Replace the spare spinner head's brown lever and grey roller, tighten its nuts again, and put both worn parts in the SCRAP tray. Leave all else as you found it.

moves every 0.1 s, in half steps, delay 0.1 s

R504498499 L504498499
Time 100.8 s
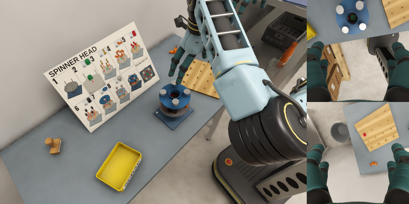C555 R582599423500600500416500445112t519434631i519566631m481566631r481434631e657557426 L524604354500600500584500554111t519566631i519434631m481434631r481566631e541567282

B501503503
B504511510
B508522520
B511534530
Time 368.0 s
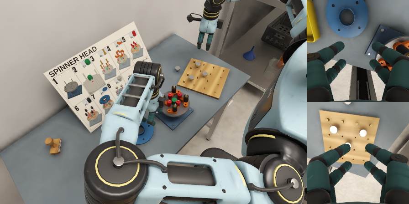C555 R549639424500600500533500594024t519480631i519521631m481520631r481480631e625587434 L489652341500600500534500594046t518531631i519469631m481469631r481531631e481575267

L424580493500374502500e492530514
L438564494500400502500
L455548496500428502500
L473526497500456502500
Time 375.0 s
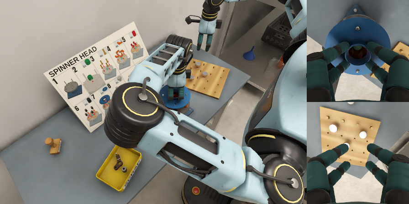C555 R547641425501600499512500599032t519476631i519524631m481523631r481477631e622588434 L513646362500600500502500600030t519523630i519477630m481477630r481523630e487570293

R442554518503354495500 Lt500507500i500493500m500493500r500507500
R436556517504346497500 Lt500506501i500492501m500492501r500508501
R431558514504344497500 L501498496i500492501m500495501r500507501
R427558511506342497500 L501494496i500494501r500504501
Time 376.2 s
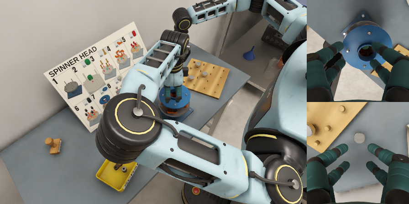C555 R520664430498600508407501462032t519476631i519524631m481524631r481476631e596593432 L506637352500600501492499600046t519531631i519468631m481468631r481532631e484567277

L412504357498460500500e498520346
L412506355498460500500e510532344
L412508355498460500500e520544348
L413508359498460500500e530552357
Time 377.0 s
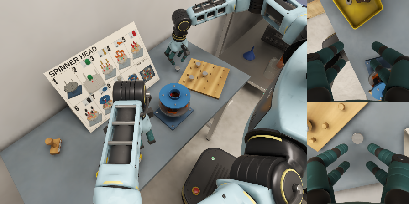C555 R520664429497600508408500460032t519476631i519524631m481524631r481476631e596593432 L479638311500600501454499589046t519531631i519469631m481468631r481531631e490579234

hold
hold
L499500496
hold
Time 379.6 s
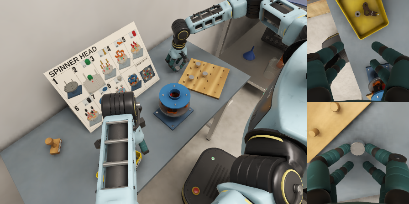C555 R520675430497600507408500460021t518480631i519518631m481516631r481484631e595598432 L476639307500600500450500587046t519531631i519469631m481468631r481531631e491581231

Rt500515494i500476490m500480491r500521490
Ri500478490r500516492
R502494500t500515494i500477490r500511495
R502486498
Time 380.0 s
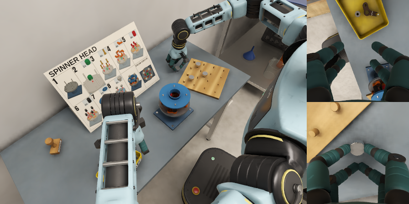C555 R520675430497600507408500460018t518482630i519517631m481506627r481495626e595598432 L476639307500600500450500587046t519531631i519469631m481468631r481531631e491581231

R502470498500496500500t500515495
R501454494500490500500
R497432484500468500500
R491412469500442500500e502462500
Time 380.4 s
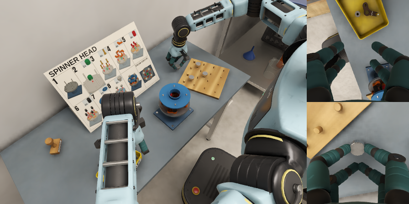C555 R520670429496600507411500455018t518482630i519517631m481506627r481495627e596596432 L476639307500600500450500587046t519531631i519469631m481468631r481531631e491581231

R484402444500408500500e498458498
R480400418500380500500e487456494
R479410392500362500500
R481420369500352500500
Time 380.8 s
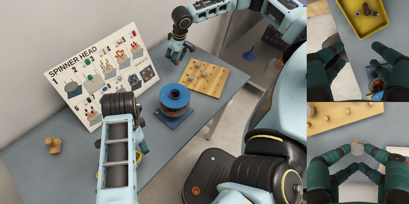C555 R516655418493600504448500415018t518482630i519517631m481506627r481495627e595590432 L476639307500600500450500587046t519531631i519469631m481468631r481531631e491581231

R483428357500350500500
R488436350500348500500e445480477
R492440347500348500500e440476472
R496444346500348500500e435476467
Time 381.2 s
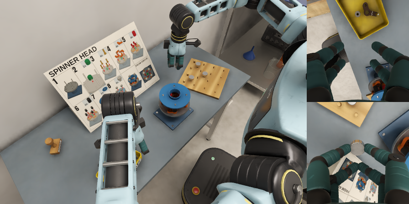C555 R513644396492600498526500403018t518482630i519517631m481506627r481495627e588586429 L476639307500600500450500587046t519531631i519469631m481468631r481531631e491581231

R500450348500348500500
R504456347500348500500
R507460351498348500500
R509466352498348498500e421496441
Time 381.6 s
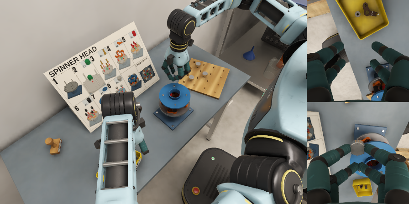C555 R513638375495600494583501444018t518482630i519517631m481506627r481495627e579584424 L476639307500600500450500587046t519531631i519469631m481468631r481531631e491581231

R509470363498354500500e421492432
R509474375498364500500e430494433
R509478399498388500500e443496441
R508484428498416500500
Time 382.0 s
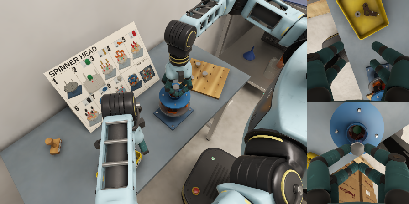C555 R514633354502600492598500518018t518482630i519517631m481506627r481495627e567583415 L476639307500600500450500587046t519531631i519469631m481468631r481531631e491581231

R507490458498450500500
R505494481
hold
hold
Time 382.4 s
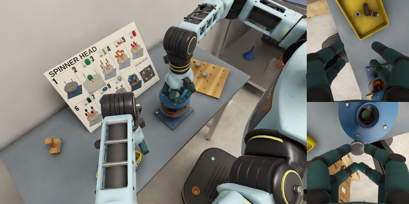C555 R514631346504600492589500546018t518482630i519517631m481506627r481495627e562583409 L476639307500600500450500587046t519531631i519469631m481468631r481531631e491581231

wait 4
R505500503
hold
hold
Ri499476489
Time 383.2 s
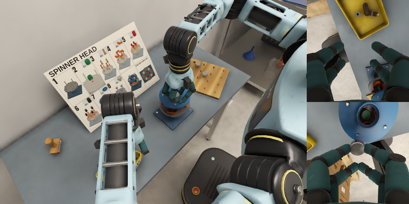C555 R514632347504600492589500545018t518482630i519517631m481506627r481495627e562583409 L476639307500600500450500587046t519531631i519469631m481468631r481531631e491581231

Ri499476489
R502498500i499476489
Ri499476489
R502502500500498500500i499476489
R504510501500494502500i499476489
R504526501500492502500i499476489
R506548501502492502500i499476489
R504554501502494500500i498476489
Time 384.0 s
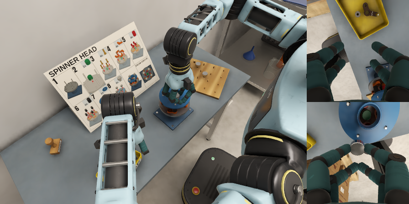C555 R514634347504600492588500548018t518482630i519517631m481506627r481495627e562585409 L476639307500600500450500587046t519531631i519469631m481468631r481531631e491581231

R504550501i498476489
R504532501i498476489
R504518501i498476489
Ri498476489
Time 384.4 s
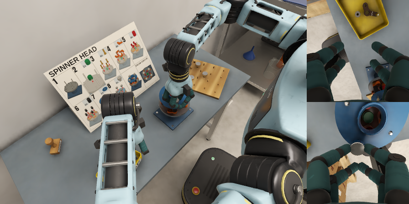C555 R515641347505600493587499550018t518482630i519517631m481506627r481495627e561588409 L476639307500600500450500587046t519531631i519469631m481468631r481531631e491581231

Ri498477489
Ri498477489
Ri498477489
Ri498477490
R500500500498526500500i498477490
R491500497500574500500i498477490e502492502
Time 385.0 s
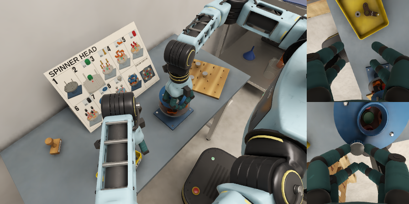C555 R515642347504600493588500548018t518482630i519517631m481506627r481495627e561588410 L476639307500600500450500587046t519531631i519469631m481468631r481531631e491581231

R485500496500620500500i498477490e502484500
R482500499500650500500i498477490e502478498
R480500503500662500500i498477489e502480498
R479500508500666500500i498477489e502480498
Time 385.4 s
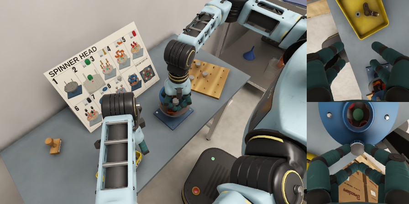C555 R512642346499600492598500481018t518482630i519517631m481506627r481495627e562585409 L476639307500600500450500587046t519531631i519469631m481468631r481531631e491581231

R482500513500668500500i498477489e502482498
R485500517500668502500i498477489e501478496
R490500522500668502500i498476489e501480496
R494500523500668502500i498477489e503474495
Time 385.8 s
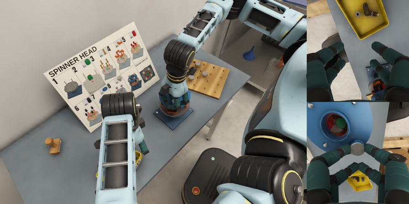C555 R509642348493600497546500411018t518482630i519517631m481506627r481495627e562582409 L476639307500600500450500587046t519531631i519469631m481468631r481531631e491581231

R500500524500668500500i498476489e504478497
R504500526498668500500i498476489e501478494
R510500525500666500500i497476489e501480494
R516500522500666500500i497476489e501480494
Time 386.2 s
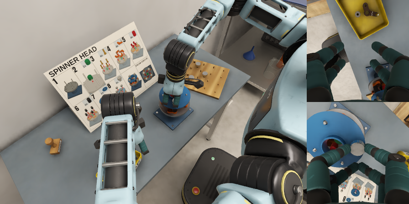C555 R508642352493600503460500408018t518482630i519517631m481506627r481495627e562578408 L476639307500600500450500587046t519531631i519469631m481468631r481531631e491581231

R520500519500666500500i497476489e503480495
R523500514500668500500i497476489e501480492
R526500510500668500500i497476489e501480492
R527500505500668500500i497476489e501482492
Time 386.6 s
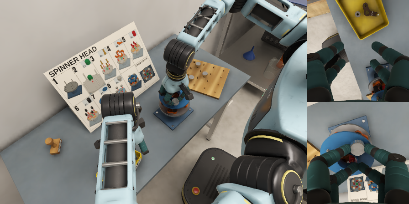C555 R511642355498600507403500474018t518482630i519517631m481506627r481495627e563575407 L476639307500600500450500587046t519531631i519469631m481468631r481531631e491581231

R528500499502668500500i497476489e501482492
R525500494502666500500i497476489e501484492
R525500490500666500500i497476489e500480490
R522498484500666500500i497476489e503480491
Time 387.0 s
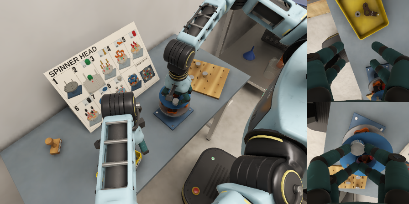C555 R515642354505600507419500559018t518482630i519517631m481506627r481495627e563572406 L476639307500600500450500587046t519531631i519469631m481468631r481531631e491581231

R517496481500668500500i497477489e504474489
R512494478500668500500i497476489e504474487
R507492481500642500500i497476489e504478489
R504492487500594500500i497477489e503486493
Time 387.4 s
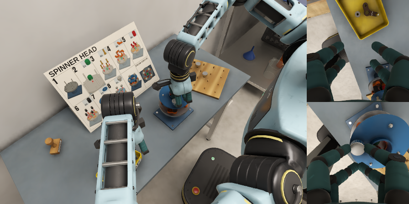C555 R517642351508600501494500600018t518482630i519517631m481506627r481495627e564568404 L476639307500600500450500587046t519531631i519469631m481468631r481531631e491581231

Ri497476489e502492498
Ri497476489
Rt501515494i497477489
Ri497477490
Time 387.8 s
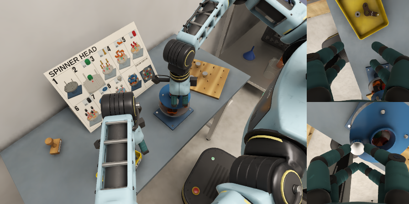C555 R517641350509600499514500599018t518482631i519517631m481506627r481495627e564567404 L476639307500600500450500587046t519531631i519469631m481468631r481531631e491581231

Ri497477490
R504496501t500508498i498488496m500495498r500505498
R504500501500498502500t499500500i500500499m500499500r500499500
R503500504500472502500t499498500i500502500m500502500r500498500
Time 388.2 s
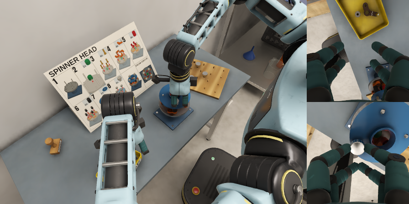C555 R517641350508600499514500599020t519481631i519517631m481507627r481494627e564567404 L476639307500600500450500587046t519531631i519469631m481468631r481531631e491581231

R497500509500424502500t500496500i500504500m500504500r500496500
R492498514500378500500t500496500i500503500m500504500r500497500e490522502
R486496515500350500500t500498500e490524502
R486496513500338500500i500502500m500506502r500492502e490524502
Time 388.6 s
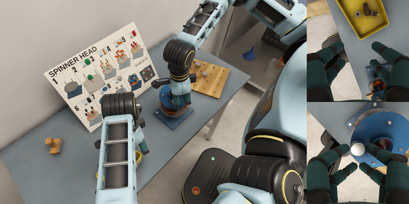C555 R516641352508600503465500594028t519477631i519521631m481511627r481491627e563570404 L476639307500600500450500587046t519531631i519469631m481468631r481531631e491581231

R488498510500334500500m500508503r500490503e492522503
R491498508500334500500m500509503r500490503e495524507
R491500506500334500500m500508502r500492502e497520507
R490500504500334500500e500520510
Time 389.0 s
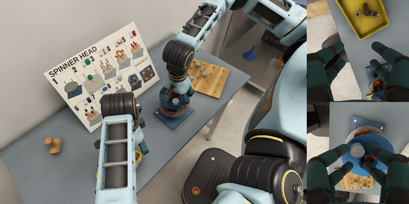C555 R513641353503600508405500532029t518478631i519522631m481519630r481481630e562573405 L476639307500600500450500587046t519531631i519469631m481468631r481531631e491581231

R488500500500332500500r500497501e500520510
R489498496500332500500m500502501r500498501e502520512
R491498493500332500500e502522512
R492498491500334502500e502522512
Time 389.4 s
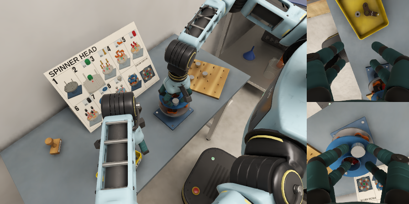C555 R511641353496600507416500446029t518478631i519522632m481522631r481478631e562576407 L476639307500600500450500587046t519531631i519469631m481468631r481531631e491581231

R494498489500334502500e502522512
R498500488500334502500e505524515
R500500488500334500500e502524512
R504500487500332500500e502528512
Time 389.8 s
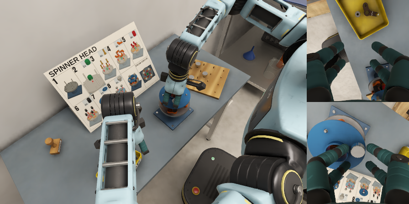C555 R510641351492600501489500401029t518478631i519522632m481523631r481478631e563579409 L476639307500600500450500587046t519531631i519469631m481468631r481531631e491581231

R506500487500332500500e499524506
R510498488500332502500e499526506
R512498490500334502500e499524504
R514500489500334502500e496522501
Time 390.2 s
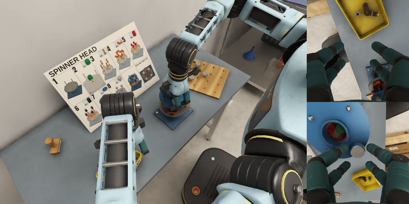C555 R511641349495600494571500430029t518478631i519522632m481523631r481478631e563583410 L476639307500600500450500587046t519531631i519469631m481468631r481531631e491581231

R516502487500334500500e493522497
R518504487500332500500e491522493
R523504492500332500500e491522493
R520502497500360500500e493514493
